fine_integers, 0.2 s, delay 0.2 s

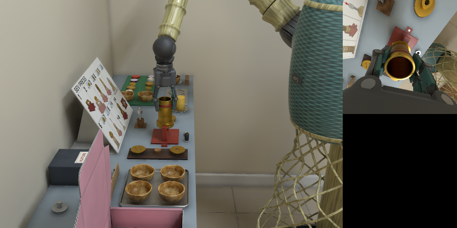R 613 -254 145, 0 0 -100, -100 9 0, 55. Base. Camera 938 1152 735, -22 -89 -40, -97 24 -1
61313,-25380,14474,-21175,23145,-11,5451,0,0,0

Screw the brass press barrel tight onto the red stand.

61412,-25365,14545,-8791,30126,-8,4499,9,0,-1
